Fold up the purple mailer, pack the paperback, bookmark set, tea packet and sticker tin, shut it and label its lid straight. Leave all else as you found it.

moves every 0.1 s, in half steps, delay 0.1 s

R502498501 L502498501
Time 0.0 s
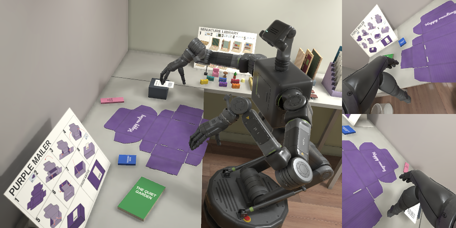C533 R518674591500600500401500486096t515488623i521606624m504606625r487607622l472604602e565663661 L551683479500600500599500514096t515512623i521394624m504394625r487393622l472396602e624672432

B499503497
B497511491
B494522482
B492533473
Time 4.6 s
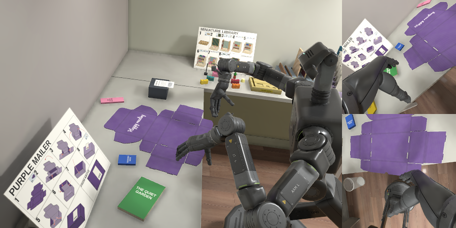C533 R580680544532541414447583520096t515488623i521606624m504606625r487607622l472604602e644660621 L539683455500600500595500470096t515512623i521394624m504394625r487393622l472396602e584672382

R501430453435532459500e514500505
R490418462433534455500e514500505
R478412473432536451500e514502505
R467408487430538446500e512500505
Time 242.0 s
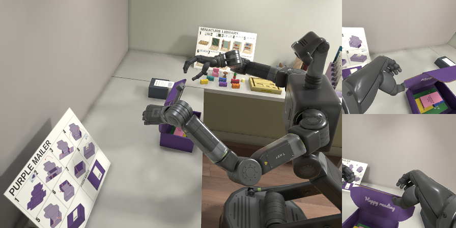C533 R534644558444571458417450525035t515522624i521572625m504572625r488572622l472574609e616659634 L501662492516571569597500477034t515478624i521428625m504428625r488428622l472426609e579671431

R476512561478494467500e520490520
R473524567478494470500e521498518
R472540571480494472500
R472554577480492472500
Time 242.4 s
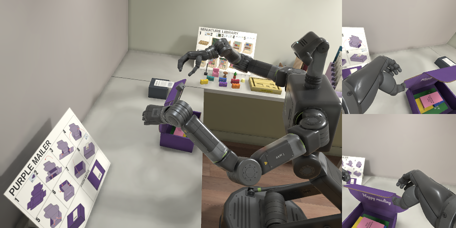C533 R529648571463575445407474527035t515522624i521572625m504572625r488572622l472574609e621659638 L501662492516571569597500477034t515478624i521428625m504428625r488428622l472426609e579671431

R472560577480492472500 L502502504
R476556570481492473500 L505514518
R482548551484494478500 L511530533
R487542512492496488500 L513538540
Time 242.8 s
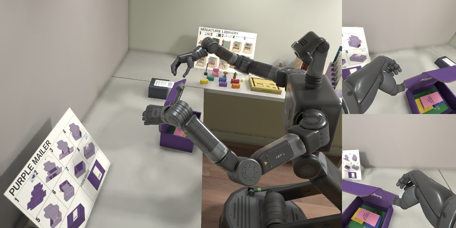C533 R524659585481572433403496524035t515522624i521572625m504572625r488572622l472574609e622663639 L501664494516571569597500477034t515478624i521428625m504428625r488428622l472426609e579674431

R490540478 L512536537
R492540458500500500500 L510522525
R493536459
R497522473 L502498501
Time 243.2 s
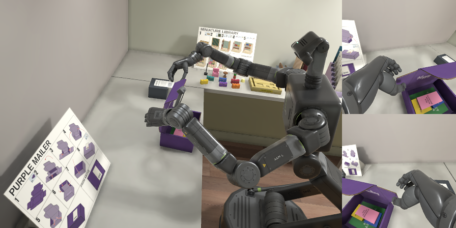C533 R521668581484571431403500522035t515522624i521572625m504572625r488572622l472574609e620667636 L503670501516571569597500477034t515478624i521428625m504428625r488428622l472426609e580677432

R501506490
hold
hold
hold
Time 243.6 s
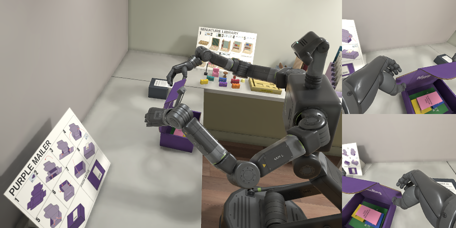C533 R521670579484571431403500523035t515522624i521572625m504572625r488572622l472574609e620667636 L503670501516571569597500477034t515478624i521428625m504428625r488428622l472426609e580677433

hold
R501498498 L503498497
hold
L501496498
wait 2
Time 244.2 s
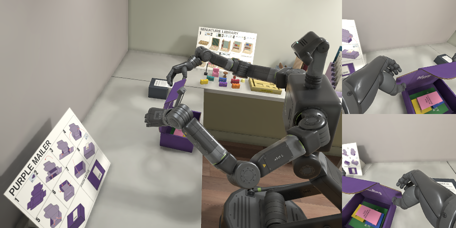C533 R521670578484571431403500523035t515522624i521572625m504572625r488572622l472574609e620667635 L503670500516571569597500477034t515478624i521428625m504428625r488428622l472426609e580677432

L503498500
R506498500t500506500i500495500m500495500r500494500l500495500 Lt500496500i500504500m500505500r500506500l500505500
R508498499 L504498498
R508498499500502500500t500505500i500495500m500495500r500494500l500495500 L506498500500502500500t500496500i500504500m500505500r500506500l500505500
R506498500t500505500i500494500m500495500r500494500l500495500 Lt500497500i500504500m500505500r500506500l500505500
